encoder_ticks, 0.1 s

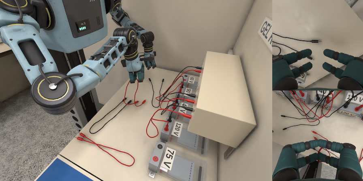R joints 52 26 -75 123 50 -91 158, 349 22 211, 16 24 -96, 34 -93 -17, 0, tips 19 -3 108, 19 6 110, -19 6 108, -19 -6 108. L joints -45 53 10 131 39 -73 -24, 282 341 87, 14 0 -99, -61 79 -9, 24, tips 19 20 109, 19 -20 109, -19 -20 109, -19 20 109. Torso joints 884. Base. Camera 582 -470 580, -36 69 -63, 89 45 -2
2637,2339,1198,3444,2617,1017,3849,0,19,-3,108,19,6,110,-19,6,108,-19,-6,108,1537,2656,2156,3542,2495,1220,1779,24,19,20,109,19,-20,109,-19,-20,109,-19,20,109,884,0,0,2048

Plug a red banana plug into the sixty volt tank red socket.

2565,2435,1135,3416,2517,1103,3843,0,19,14,91,19,-18,79,-19,-17,83,-19,16,83,1538,2656,2155,3540,2495,1222,1779,24,19,20,110,19,-20,109,-19,-20,110,-19,20,109,885,0,0,2048
